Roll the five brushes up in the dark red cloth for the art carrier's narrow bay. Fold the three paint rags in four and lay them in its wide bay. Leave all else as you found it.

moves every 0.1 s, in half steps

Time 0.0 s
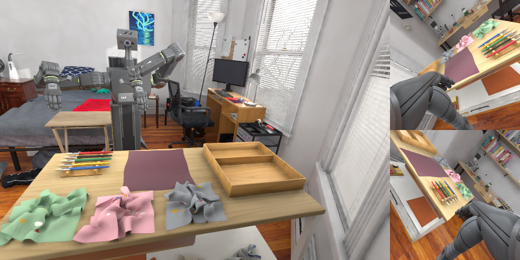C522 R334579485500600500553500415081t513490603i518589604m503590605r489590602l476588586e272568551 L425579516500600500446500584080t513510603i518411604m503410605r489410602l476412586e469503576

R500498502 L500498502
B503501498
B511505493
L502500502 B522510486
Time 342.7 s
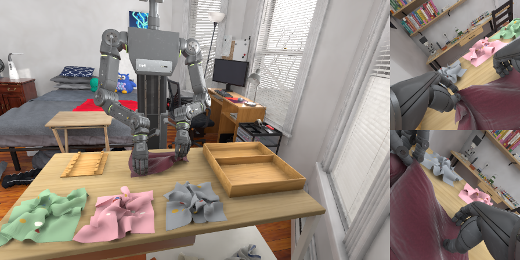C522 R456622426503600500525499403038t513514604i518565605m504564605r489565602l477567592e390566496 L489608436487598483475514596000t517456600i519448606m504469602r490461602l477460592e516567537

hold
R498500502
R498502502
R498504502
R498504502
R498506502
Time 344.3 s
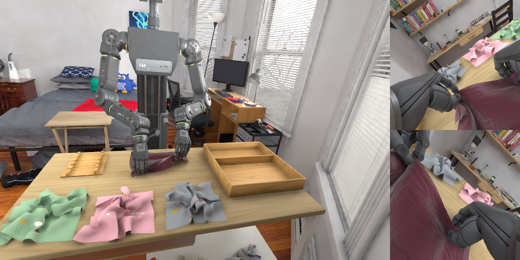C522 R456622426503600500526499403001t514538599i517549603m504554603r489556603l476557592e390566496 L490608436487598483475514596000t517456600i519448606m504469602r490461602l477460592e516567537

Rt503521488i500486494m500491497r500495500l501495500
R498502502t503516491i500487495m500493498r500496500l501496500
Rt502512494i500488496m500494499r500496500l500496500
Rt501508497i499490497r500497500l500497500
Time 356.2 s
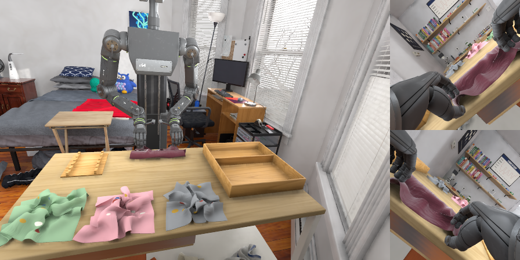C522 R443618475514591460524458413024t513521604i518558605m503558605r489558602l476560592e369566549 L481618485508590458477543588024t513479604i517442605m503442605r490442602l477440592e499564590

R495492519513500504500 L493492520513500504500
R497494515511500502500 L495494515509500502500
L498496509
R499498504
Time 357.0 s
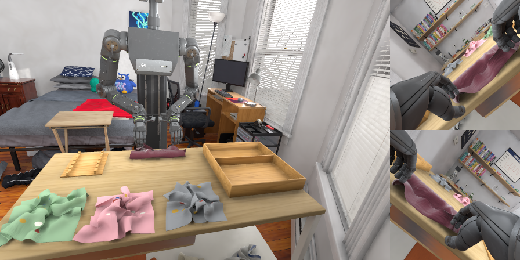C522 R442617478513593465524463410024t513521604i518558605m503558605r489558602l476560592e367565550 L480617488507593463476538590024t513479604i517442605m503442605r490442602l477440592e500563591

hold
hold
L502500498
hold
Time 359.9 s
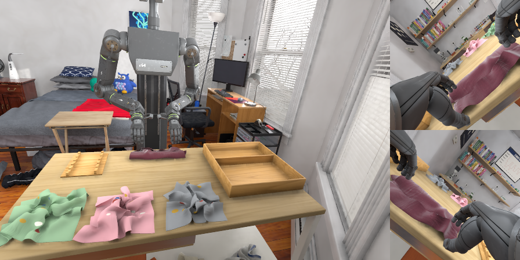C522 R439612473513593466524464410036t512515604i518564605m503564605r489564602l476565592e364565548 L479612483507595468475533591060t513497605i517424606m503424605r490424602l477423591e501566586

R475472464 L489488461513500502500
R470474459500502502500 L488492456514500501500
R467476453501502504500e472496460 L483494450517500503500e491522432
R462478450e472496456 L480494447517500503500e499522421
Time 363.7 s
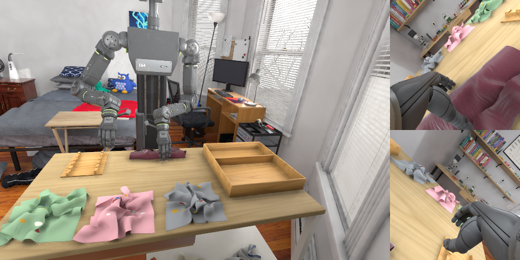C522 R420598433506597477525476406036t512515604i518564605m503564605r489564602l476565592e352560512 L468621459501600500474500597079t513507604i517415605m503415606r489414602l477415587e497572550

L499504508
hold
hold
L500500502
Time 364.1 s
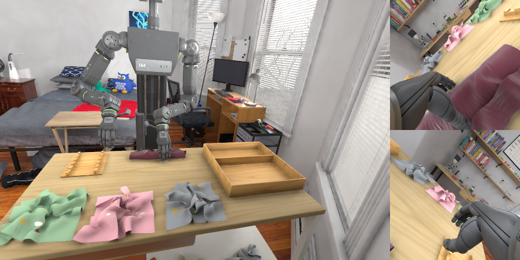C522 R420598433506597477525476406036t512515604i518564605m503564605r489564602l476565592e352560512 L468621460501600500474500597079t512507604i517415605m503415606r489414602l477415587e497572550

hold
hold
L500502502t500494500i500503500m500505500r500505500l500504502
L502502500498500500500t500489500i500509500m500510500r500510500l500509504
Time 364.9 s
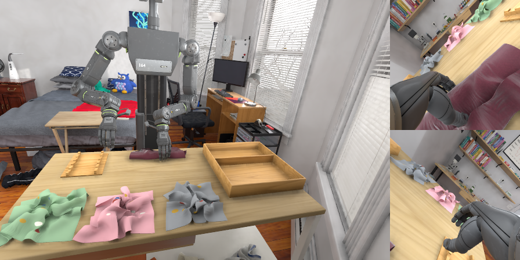C522 R420598433506597477525476406036t512515604i518564605m503564605r489564602l476565592e352560512 L468622460500600499474501597050t513492605i517429606m503430606r490430602l477430592e497572550

Lt500489500i500510500m500512500r500512500l500510500
Lt500490500i500510500m500506500r500505500l500505500
Lt500505499i500506499m500505499r500505500l500503500
Lt501497499r500506500l500505500
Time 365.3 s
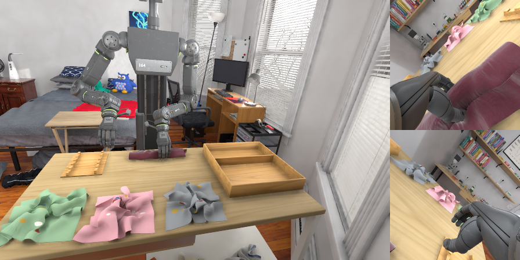C522 R420598433506597477525476406036t512515604i518564605m503564605r489564602l476565592e352560512 L468622460501600499474501597035t512487605i517439606m503439606r490439603l476439592e497572550

Lt501489498i500506499m500505499r500507500l500506500
Lt501482498i500508499m500505499
Lt501482497i500508498
Lt501483497i500508498m500505499r500504499
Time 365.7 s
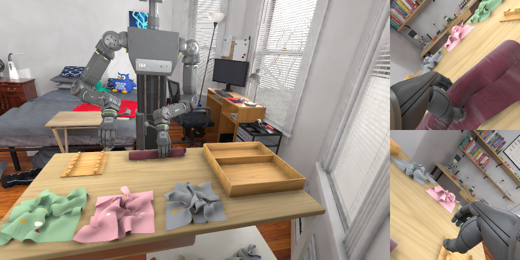C522 R420598433506597477525476406036t512515604i518564605m503564605r489564602l476565592e352560512 L468622460501600499474501597023t512479604i517443605m503444605r489445603l476445592e497572550

Lt501488497i500508498m500505499r500505499l501503500
Lt501489498i500507499
Lt501490498
Lt501491498i500506499r500504500l500502500
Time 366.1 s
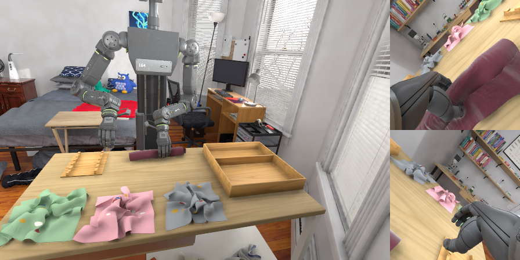C522 R420598433506597477525476406036t512515604i518564605m503564605r489564602l476565592e352560512 L468622460501600500474501597021t513479604i518444605m503445605r489447602l477447592e497572550

Lt500493499i500505499m500503500l500502500
Lt500495499i500504499
Lt499496500r500504499l500502500
Lt499496500i500503500
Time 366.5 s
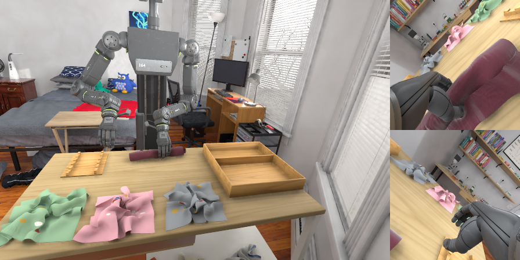C522 R420598433506597477525476406036t512515604i518564605m503564605r489564602l476565592e352560512 L468622460501600499474501597022t513480604i518445605m503446605r489449603l477449592e497572550

Lt499497500
Lr501503499l500501500
Lt500496499r501504499l500502500
hold
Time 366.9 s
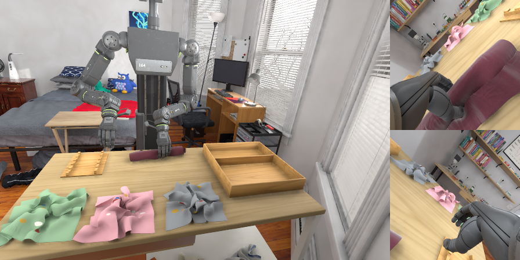C522 R420598433506597477525476406036t512515604i518564605m503564605r489564602l476565592e352560512 L468622460500600499474501597022t513481605i518445606m503447605r489450603l477450592e497572550

hold
hold
Lm500502500
Lt500490498i500505499m500503499
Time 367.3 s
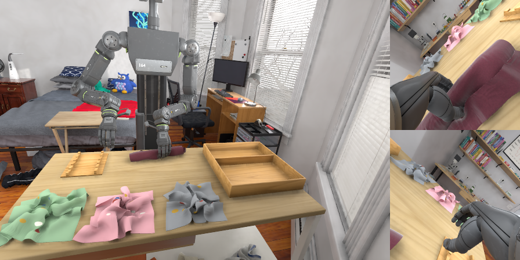C522 R420598433506597477525476406036t512515604i518564605m503564605r489564602l476565592e352560512 L468622460500600499474501597022t513482605i518446606m503448605r489451603l477452592e497572550

Lt500485497i500508498m500504499
Lt501481495i500509497m501505498
hold
Lt500485497i499507498m500503499
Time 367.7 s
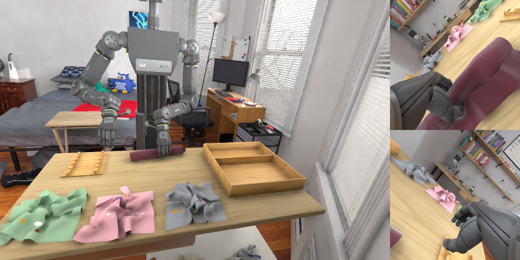C522 R420598433506597477525476406036t512515604i518564605m503564605r489564602l476565592e352560512 L468622460501600499474501597015t514477604i518448605m504450604r489452602l477451592e497572550

Lt499491499i500504500m500501500
Lt499493499i500503500m500501500r500502500
Lt500492498i500505499m500502499l500501500
Lt500489497i500507498m500504499r500503500l500502500
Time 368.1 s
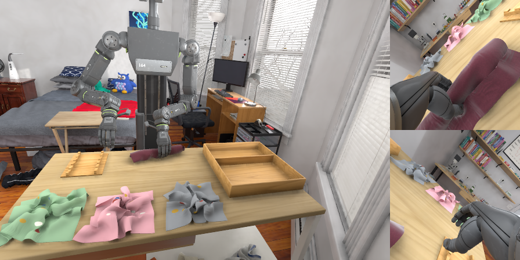C522 R420598433506597477525476406036t512515604i518564605m503564605r489564602l476565592e352560512 L468622460500600499474501597015t514477604i518448605m503450605r489452603l476452592e497572550

hold
Lt500488497
Lt500487497i499507498
Lt500486496
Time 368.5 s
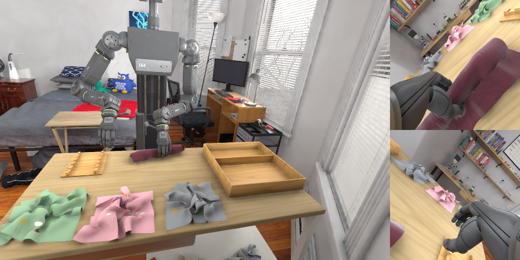C522 R420598433506597477525476406036t512515604i518564605m503564605r489564602l476565592e352560512 L468622460501600499474501597014t514477604i518449605m503451605r489453603l476453592e497572550

Lt500484496i499508498m500504499r500503499
Lt500484495i500509497
Ll501501499
Lt500483495m500505498l501502499
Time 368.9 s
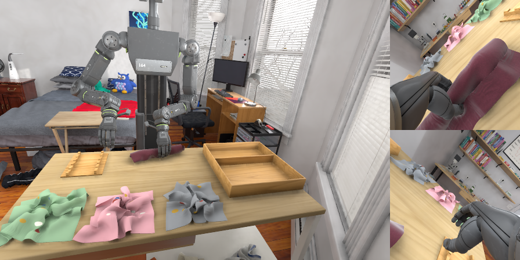C522 R420598433506597477525476406036t512515604i518564605m503564605r489564602l476565592e352560512 L468622460501600499474501597013t514477604i518449605m503451605r489454603l477453592e497572550

hold
hold
Ll500501500
hold
hold
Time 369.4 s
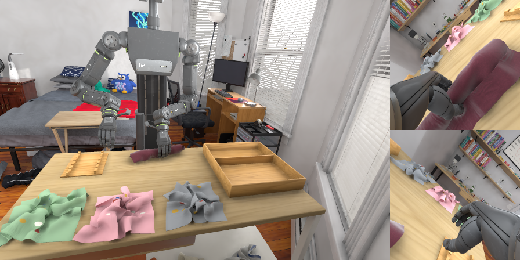C522 R420598433506597477525476406036t512515604i518564605m503564605r489564602l476565592e352560512 L468622460501600499474501597013t514477605i518449605m503452605r489454603l476454592e497572550

hold
hold
hold
hold
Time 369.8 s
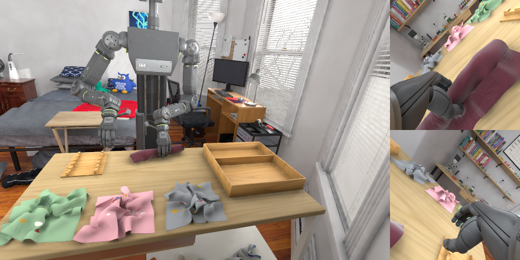C522 R420598433506597477525476406036t512515604i518564605m503564605r489564602l476565592e352560512 L468622460501600499474501597013t514477605i518449605m503452605r489454603l476454592e497572550

hold
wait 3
L502498502
L502494502
L502490502
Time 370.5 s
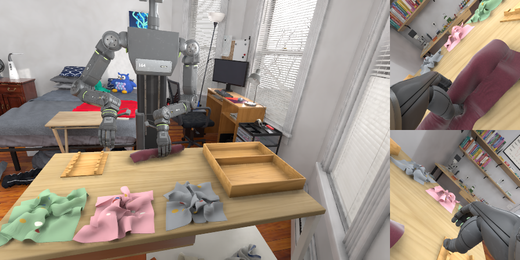C522 R420598433506597477525476406036t512515604i518564605m503564605r489564602l476565592e352560512 L468621460501600500474501597013t514477605i518449605m503452605r489454603l476454592e497572550

L502486500
L502484498
L501482496498502500500
L503480493498504500500
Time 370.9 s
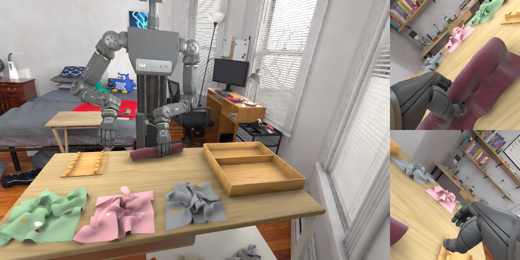C522 R420598433506597477525476406036t512515604i518564605m503564605r489564602l476565592e352560512 L468619459501600499475501597013t514477605i518449605m503452605r489454603l476454592e497572550

L505480493498506500500
L504478491500508500500
L506478489500508500500
L508476486498508498500
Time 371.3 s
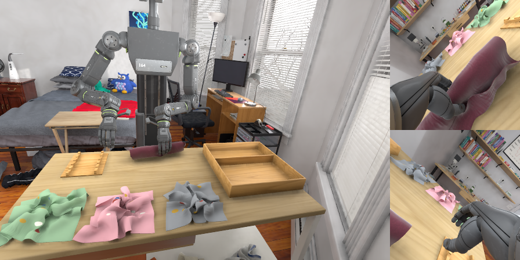C522 R420598433506597477525476406036t512515604i518564605m503564605r489564602l476565592e352560512 L469616457501600499479501598013t514477605i518449605m503452605r489454603l476454592e499572549

L508476486498508498500
L507474484498510500500
L507474484498510500500
L507476484498508500500
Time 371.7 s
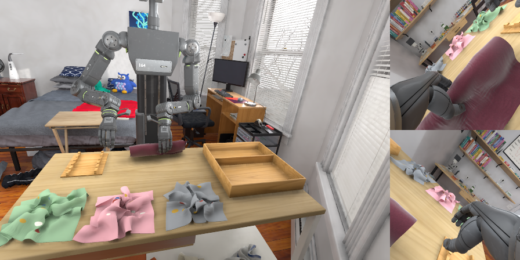C522 R420598433506597477525476406036t512515604i518564605m503564605r489564602l476565592e352560512 L470612454501600497484503599013t514477605i518449605m503452605r489454603l476454592e501572546

L506484489498506500500
L505490495
hold
hold
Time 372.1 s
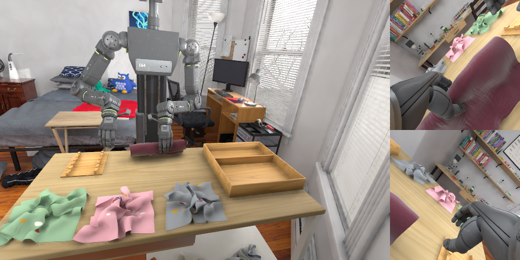C522 R420598433506597477525476406036t512515604i518564605m503564605r489564602l476565592e352560512 L470610453501600497486503599013t514477605i518449605m503452605r489454603l476454592e502571545

hold
hold
hold
hold
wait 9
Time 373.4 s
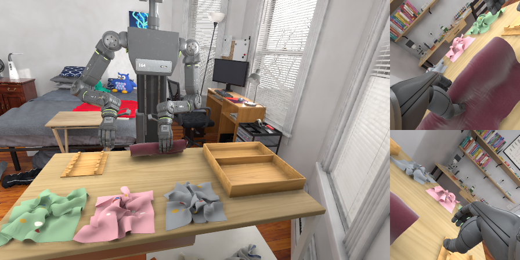C522 R420598433506597477525476406036t512515604i518564605m503564605r489564602l476565592e352560512 L470610453501600497486503599013t514476605i518449605m503452605r489454603l476454592e502571545

hold
hold
hold
hold
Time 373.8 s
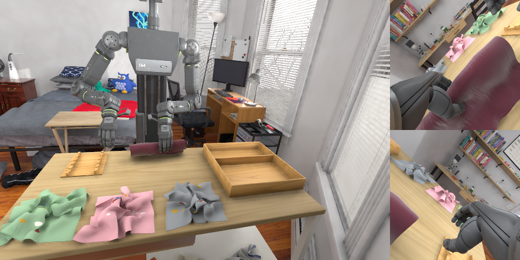C522 R420598433506597477525476406036t512515604i518564605m503564605r489564602l476565592e352560512 L470610453501600497486503599012t514476604i518449605m503452605r489454603l476454592e502571545

hold
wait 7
Li499509497
hold
hold
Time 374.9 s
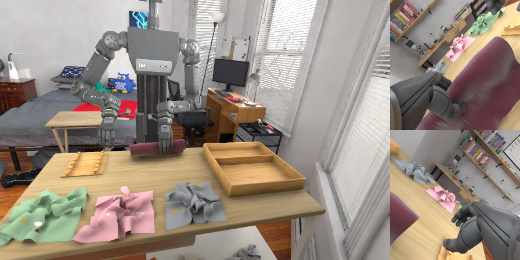C522 R420598433506597477525476406036t512515604i518564605m503564605r489564602l476565592e352560512 L470610453501600497486503599012t514476604i518449605m503452605r489454603l476454592e502571545

hold
hold
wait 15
L502492500
L505484495498502500500e511498492
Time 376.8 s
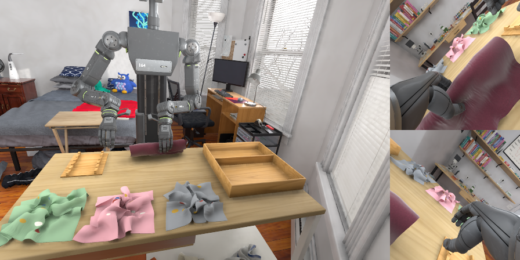C522 R420598433506597477525476406036t512515604i518564605m503564605r489564602l476565592e352560512 L470610453501600497486503599012t514476604i518449605m503452605r489454603l476454592e502571545

L510470490496502499500e516496487
L514458485496504499500
L517450483494504499500
L521444480494504499500
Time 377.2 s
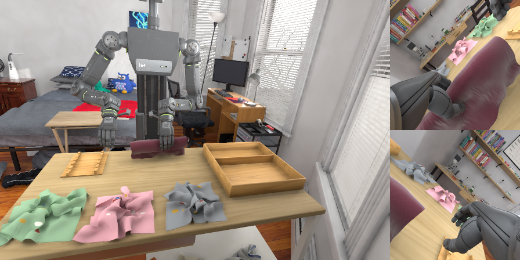C522 R420598433506597477525476406036t512515604i518564605m503564605r489564602l476565592e352560512 L472604451501600495488506599012t514476604i518449605m503452605r489454603l476454592e505571543

L525444481494504499500
L527448481
L534452484496502501500
L542456486496502501500
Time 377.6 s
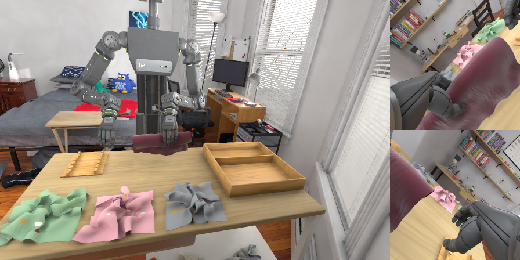C522 R420598433506597477525476406036t512515604i518564605m503564605r489564602l476565592e352560512 L476596447501600492490508599012t514476604i518449605m503452605r489454603l476454592e508570540

L553460490
L564462492498502498500
L571468497498502498500
L575476500
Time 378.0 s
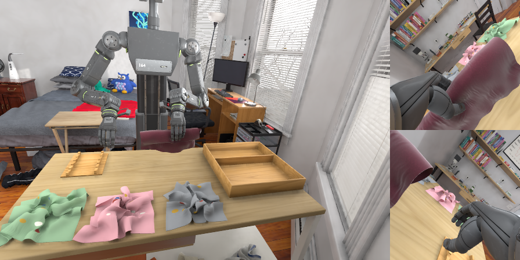C522 R420598433506597477525476406036t512515604i518564605m503564605r489564602l476565592e352560512 L486590445501600490491510599012t514476604i518449605m503452605r489454603l476454592e514568539

L578484504
L581490507
L585494511
L590498514
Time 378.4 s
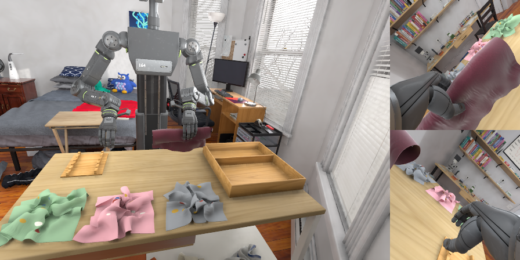C522 R420598433506597477525476406036t512515604i518564605m503564605r489564602l476565592e352560512 L499588446502599490491510599012t514476604i518449605m503452605r489454603l476454592e523566542

L594498515
L599498516
L601496518502500500500
L601496520
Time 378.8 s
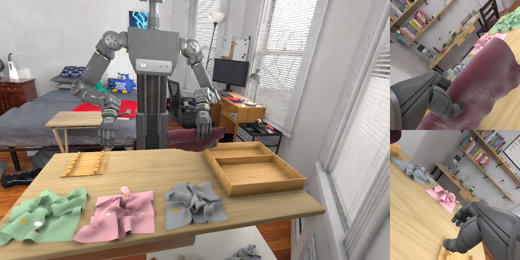C522 R420598433506597477525476406036t512515604i518564605m503564605r489564602l476565592e352560512 L515588448501599490491510599012t514476604i518449605m503452605r489454603l476454592e532562547

L602496522
L600498522
L598498522502500500500
L596498523
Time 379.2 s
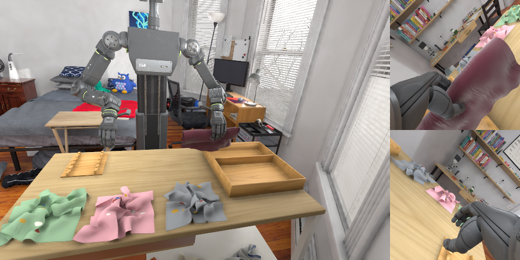C522 R420598433506597477525476406036t512515604i518564605m503564605r489564602l476565592e352560512 L531588452501600491492509599012t514476604i518449605m503452605r489454603l476454592e541556552

L596498523
L598498524502500500500
L600500526
L605500527502500500500
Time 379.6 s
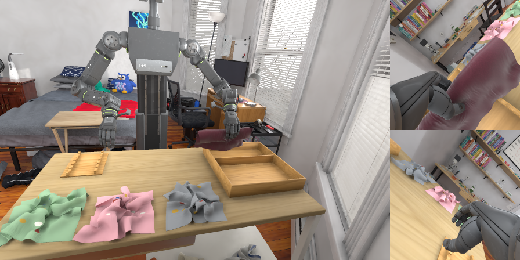C522 R420598433506597477525476406036t512515604i518564605m503564605r489564602l476565592e352560512 L548588455501600492492508599012t514476604i518449605m503452605r489454603l476454592e548550557

L605500527502498500500
L602500526504498499500
L592500524
L581500521504500499500
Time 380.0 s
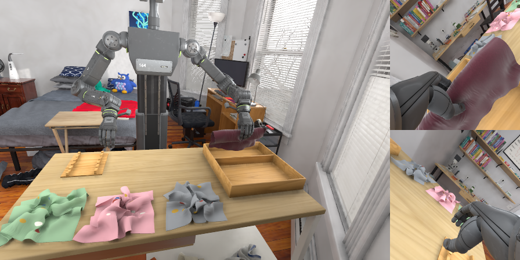C522 R421598433506597477525476406036t512515604i518564605m503564605r489564602l476565592e352560512 L565588460501600494491506599012t514476604i518449605m503452605r489454603l476454592e553543559

L562500517
L543498512
L524498508
hold
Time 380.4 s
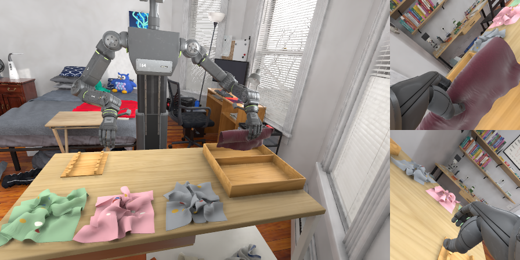C522 R421598433506597477525476406036t512515604i518564605m503564605r489564602l476565592e352560512 L574589462501600495491505599012t514476604i518449605m503452605r489454603l476454592e555540559

L500498502500500500500
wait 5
L496498503
hold
hold
hold
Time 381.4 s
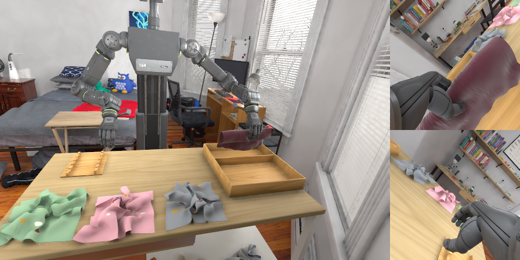C522 R421598433506597477525476406036t512515604i518564605m503564605r489564602l476565592e352560512 L574589462501600495491505599012t514476604i518449605m503452605r489454603l476454592e555540560

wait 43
L496498501
L497504496
L497514493502500502500
L497526486504500501500
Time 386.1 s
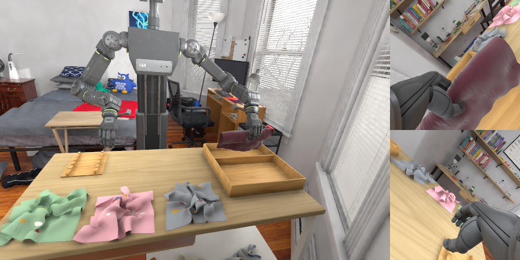C522 R421598433506597477525476406036t512515604i518564605m503564605r489564602l476565592e352560512 L573590461501600495491505600012t514476604i518449605m503452605r489454603l476454592e555541559

L497538482506500501500
L497544482506500501500
L495544485508500501500
L497540493
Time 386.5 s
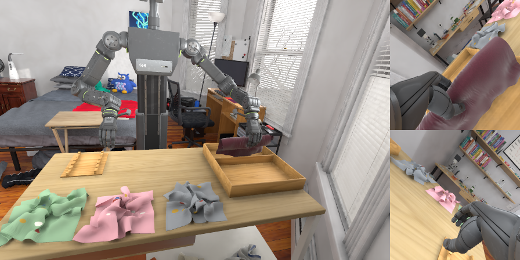C522 R421598433506597477525476406036t512515604i518564605m503564605r489564602l476565592e352560512 L573598458500600500491500600012t514476604i518449605m503452605r489454603l476454592e553544553

L496538499506500499500
L496534503506500499500
L495530505506500499500t499489497i500507498m501503499
L496524509506500499500t499493498i500505499m501502499
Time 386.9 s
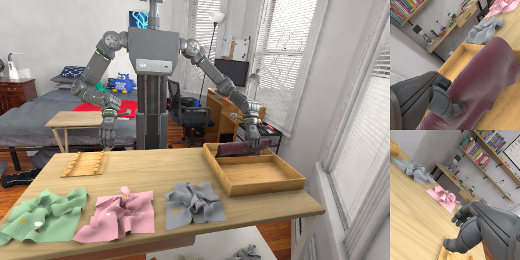C522 R421598433506597477525476406036t512515604i518564605m503564605r489564602l476565592e352560512 L573603458500600503491497600013t515476604i518449605m503452605r489454603l476454592e551546550

L494518513506500501500
L493514520506500501500t499492498m500502499
L493512526506500501500
L491512530506500499500t499491498r501502499
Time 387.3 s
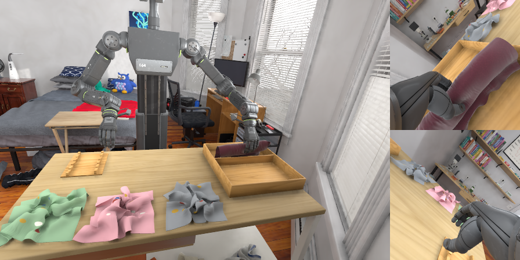C522 R421598433506597477525476406036t512515604i518564605m503564605r489564602l476565592e352560512 L572606461500600507492493599013t514476604i518449606m503452605r489454603l476454592e551546551

L492514532506500501500t499490498i499506498
L491514530506500501500t499488497i499507498m500503499
L493516528506500501500t499487497
L492516524508500501500t499486496i500508497
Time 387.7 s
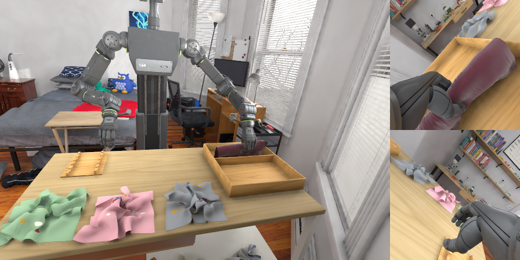C522 R421598433506597477525476406036t512515604i518564605m503564605r489564602l476565592e352560512 L571609466499600510491490599013t514476605i517449606m503452605r490454603l476454592e551546554

L492518522508500501500t500484495i500509497m501504498
L491518520508500501500i500510497
L493518520508500501500t500484495
L493518518508500501500
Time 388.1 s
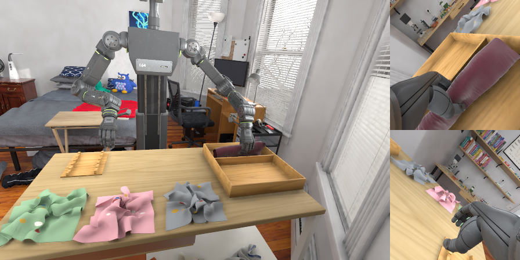C522 R421598433506597477525476406036t512515604i518564605m503564605r489564602l476565592e352560512 L570612469499599515492485599012t515476604i518449606m504452605r490454603l476454592e551546555

L493518518508500501500
L493518518508500501500l500501500
L495518517508500501500
L497514515
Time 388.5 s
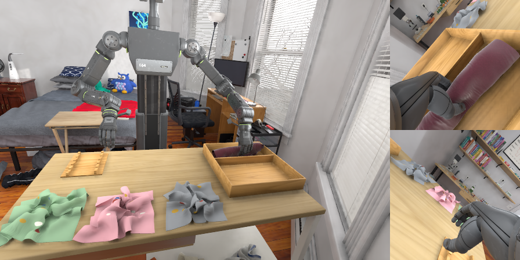C522 R421598433506597477525476406036t512515604i518564605m503564605r489564602l476565592e352560512 L569616472499598520492480598012t515476604i518449606m504452605r490454603l476454592e550547555

L496510511
L497504507502500500500
hold
hold
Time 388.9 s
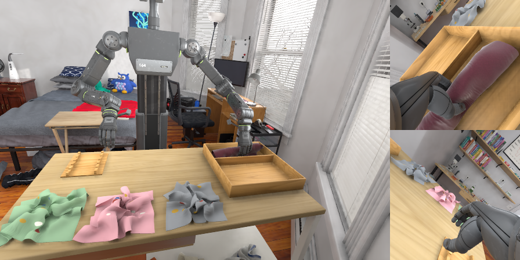C522 R421598433506597477525476406036t512515604i518564605m503564605r489564602l476565592e352560512 L569617473499598521492479597012t515475604i518449606m504452605r490454603l476454592e550547555

hold
hold
hold
hold
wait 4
